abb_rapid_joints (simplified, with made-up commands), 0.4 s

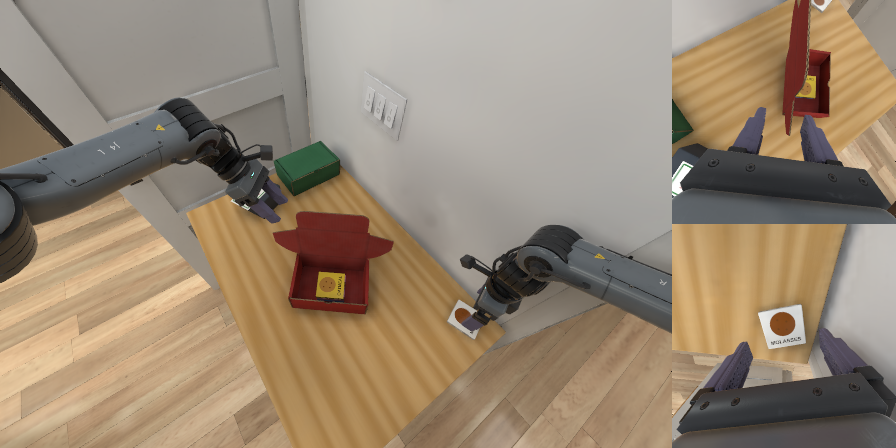R joints 91 52 -115 96 -66 -1 -103, 477 -340 84, 0 0 -100, 83 -56 0, 94. L joints 106 25 -127 60 -46 55 -135, 635 173 252, -9 -54 -84, -99 12 3, 50. Torso joints 511. Base. Head 4 55. Camera 232 4 773, 57 4 -82, 6 -100 0
T_ROB_R: MoveAbsJ [91.2,52.3,-114.6,95.5,-66.3,-1.2,-103.0], v10, fine, tool0;
T_ROB_R: g_MoveTo 94.0;
T_ROB_L: MoveAbsJ [105.9,25.5,-127.3,60.2,-46.0,55.1,-135.0], v10, fine, tool0;
T_ROB_L: g_MoveTo 50.1;
Set_torso [510.7];
Set_base [0.0,0.0,0.0];
Set_head [3.6,54.8];

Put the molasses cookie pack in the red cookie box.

T_ROB_R: MoveAbsJ [89.6,51.9,-115.0,94.4,-64.7,-2.0,-103.8], v40, fine, tool0;
T_ROB_L: MoveAbsJ [105.9,25.5,-127.4,60.2,-46.1,55.1,-135.0], v10, fine, tool0;
Set_base [0.2,0.1,0.0];
Set_head [3.5,54.8];
